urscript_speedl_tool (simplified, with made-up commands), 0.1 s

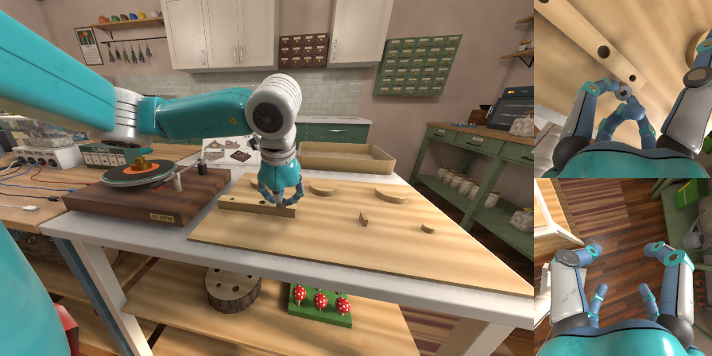R 533 -54 -67, 40 87 28, 36 13 -92, 76, tips 0 -45 123, 44 0 123, 0 44 123, -45 0 123. L 32 203 349, 10 92 38, 21 -39 90, 72, tips 0 103 102, 17 0 124, 0 17 79, -17 0 124. Base. Head 40 23. Camera 267, 0 39 92, 100 0 0

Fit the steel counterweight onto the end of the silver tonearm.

right: speedl(in_tool([0.000, 0.000, 0.000, 0.00, 0.00, 0.00]), a=5)
right: rq_move(102)
right: set_thumb([0.000, 0.000, 0.000])
right: set_index([0.000, 0.000, 0.000])
right: set_middle([0.000, 0.000, 0.000])
right: set_ring([0.000, 0.000, 0.000])
left: speedl(in_tool([-0.001, -0.011, 0.036, 0.00, 0.00, 0.00]), a=5)
left: rq_move(109)
left: set_thumb([0.000, 0.000, 0.000])
left: set_index([0.000, 0.000, 0.000])
left: set_middle([0.000, 0.000, 0.000])
left: set_ring([0.000, 0.000, 0.000])
set_base([0.000, 0.000, 0.00])
set_head([0.00, 0.00])
